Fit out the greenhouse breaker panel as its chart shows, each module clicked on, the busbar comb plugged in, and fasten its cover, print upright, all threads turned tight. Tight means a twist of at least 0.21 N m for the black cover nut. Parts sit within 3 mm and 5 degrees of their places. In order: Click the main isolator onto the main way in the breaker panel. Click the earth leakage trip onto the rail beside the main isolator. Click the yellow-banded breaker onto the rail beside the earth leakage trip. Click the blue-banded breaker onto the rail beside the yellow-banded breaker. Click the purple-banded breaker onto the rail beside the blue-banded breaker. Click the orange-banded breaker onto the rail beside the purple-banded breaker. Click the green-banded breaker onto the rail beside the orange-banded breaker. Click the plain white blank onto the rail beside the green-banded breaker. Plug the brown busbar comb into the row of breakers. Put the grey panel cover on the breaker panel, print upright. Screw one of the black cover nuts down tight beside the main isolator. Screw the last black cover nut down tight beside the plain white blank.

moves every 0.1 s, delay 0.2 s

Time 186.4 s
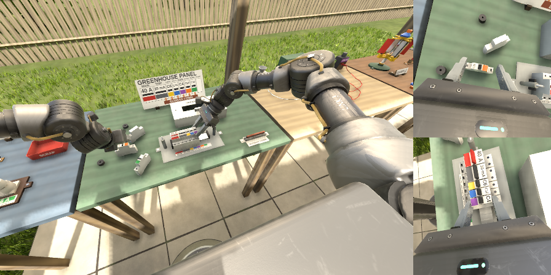C548 R490628377440577479466500594044e576546353 L411619357483578561596499528066e378532286 E480549

R502517500
hold
hold
R501508500500500499500
R501501500
R501500499500500500500
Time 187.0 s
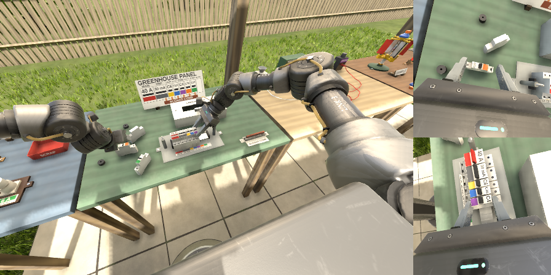C548 R490628378439577479466499594044e577546353 L411619357483578561596499528066e378532286 E480549

R501500499501500500512
hold
hold
hold
hold
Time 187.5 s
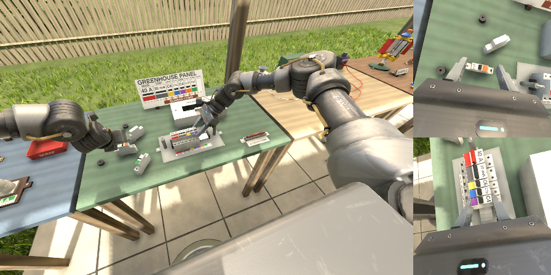C548 R491628376440577479466500594055e577546352 L411619357483578560596499528066e378532285 E480549

hold
R504486501500501500500
R510471501500503500500
R517461495500512500500e533476491
R523459487500521499500e549475485
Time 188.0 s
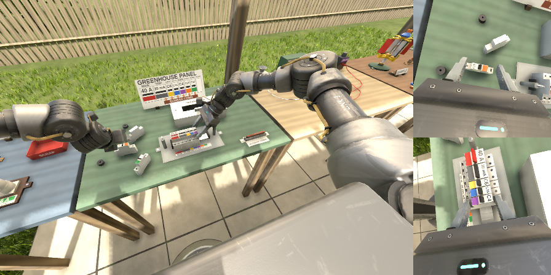C548 R492624377439577480468499595056e581542351 L411619357483578560596499528066e378532285 E480549

R527455482500527499500
R529454480499530499500
R529456480499531499500
R528459480499531499500
R524465482499527499500
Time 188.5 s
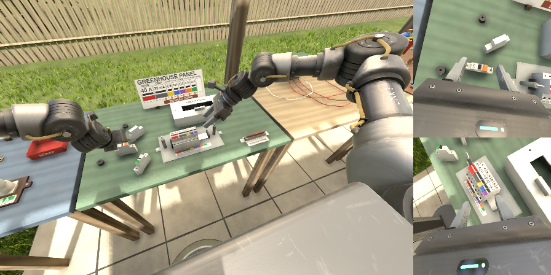C548 R505601369438578507511499599056e607530341 L411618357483578560596499528066e378532285 E480549

R521470484500523499500e513475486
R517477488499518499500
R512484491499513499500
R506493495499507499500
R502498499
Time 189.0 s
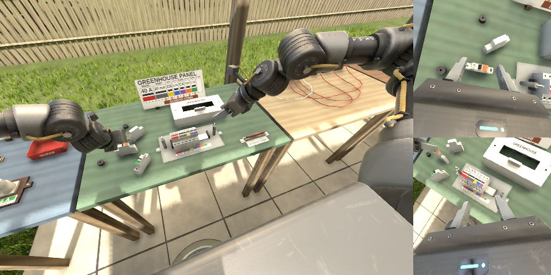C548 R517585361447578532551500586056e614520333 L411619357483578561596499528066e378532286 E480549

hold
hold
L498511504499499501490
L496522507
L497527508
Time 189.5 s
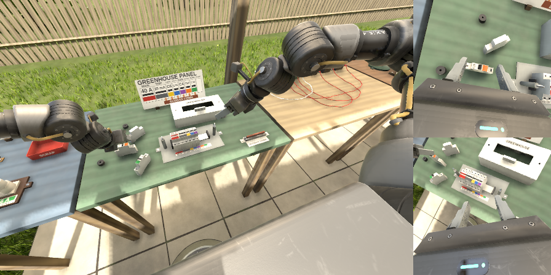C548 R518584360448579534555500584056e614519333 L411619357483578560596499528066e378533286 E480549

L497522507
L498513504
hold
hold
L500500499500499500460
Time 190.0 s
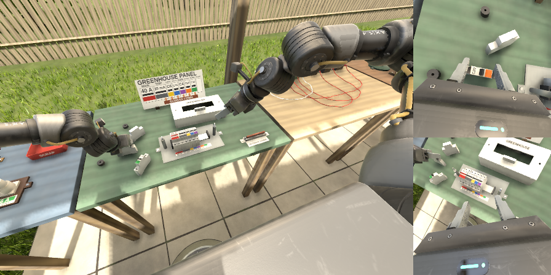C548 R518584360448579534555500584056e614519333 L409630360482578560596500529056e380540288 E480549

L500500500500499500460
L500500500500500500460
L500500500500500500460
L500500499500500500490
L500500499500500500490
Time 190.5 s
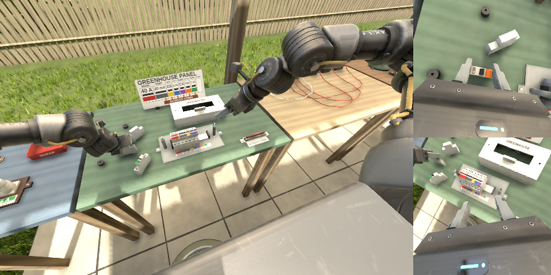C548 R518584360448579534555500584056e614519333 L409630360481578559595500530044e380540288 E480549

L500500500500500500490
hold
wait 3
L503486501500501500500
L508472502500504500500
L520462506500509500500
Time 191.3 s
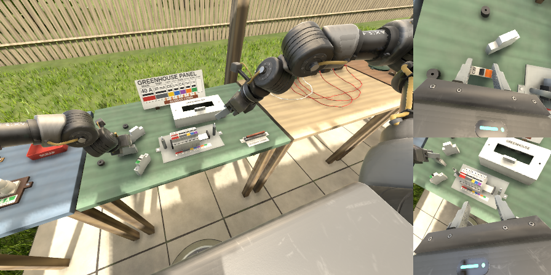C548 R518584360448579534555500584056e614519333 L410628360482578559596500529044e380539288 E480549

L533461509500515500500e508473502
L546463512500521500500e511476504
L553468514500524500500e513482506
L557472515500526500500e515487508
L560474516500527499500e518489510
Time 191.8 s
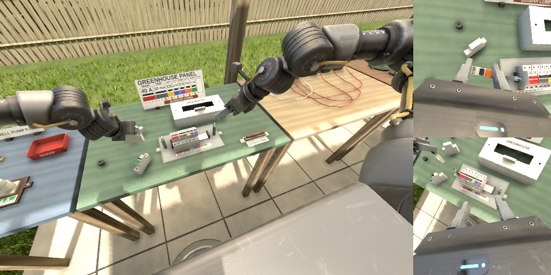C548 R518584360448579534555500584056e614519333 L428609365500578562600501500044e384527289 E480549

L562479515500529499500e522490512
L562482515500529499500
L562486514500529500500
L563490514500530500500
L564495514501530499500
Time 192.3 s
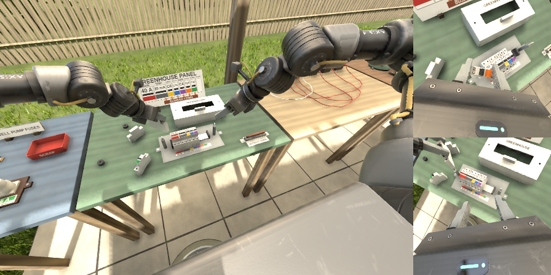C548 R518584360448579534555500584056e614519333 L461598373531579553587500450044e397523296 E480549

L563501514501530499500
L558510512500528500500
L553519510500526500500
L542528508501521500500
L528536505501515500500
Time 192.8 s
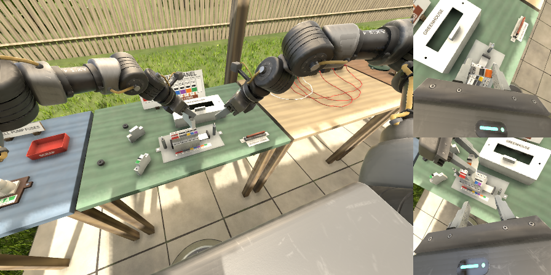C548 R518584360448579534555500584056e614518333 L493601380554579530549499413044e421530306 E480549

L514539502500509500500
L505539500500504499500
L499533499
L496525498500500500500
L497513499
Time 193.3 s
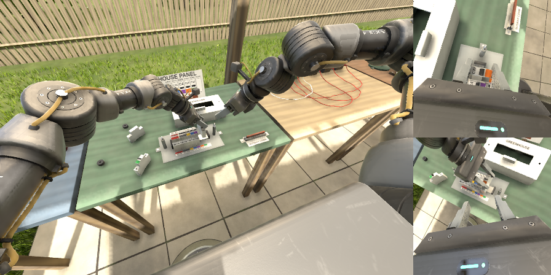C548 R518584360448579534555500584056e614519333 L501621381559578521534500406044e434546309 E480549

L499504499
hold
hold
hold
hold
hold
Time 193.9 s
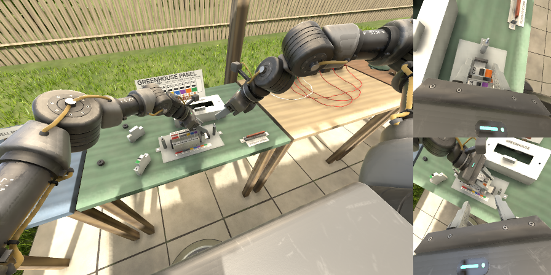C548 R518584360448579534555500584056e614519333 L501624380559578521534500406044e434548309 E480549

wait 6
L496501498
L494503497501501500500
L494505497
L496506497
L498506498
L499506500
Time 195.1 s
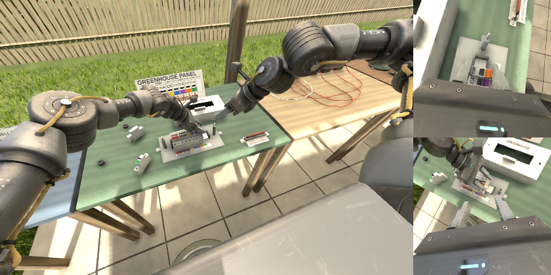C548 R518584360448579534555500584056e614519333 L499626379559578521534500406044e431549309 E480549

L500508500
L500509499
L499512499
L499516499
L499517500
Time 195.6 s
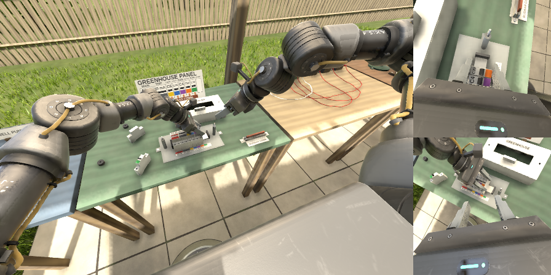C548 R518583360448579534555500584056e614519334 L498628380559577522534501406044e431551310 E480549

hold
hold
hold
L499508499
L499501500500501500500
L499500500
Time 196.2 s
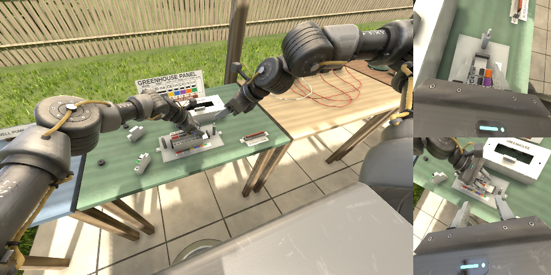C548 R517584360448579534555500584056e614519334 L498628380559577522534501406044e431551310 E480549

L499500500501500500512
hold
hold
hold
L500499499500501500500
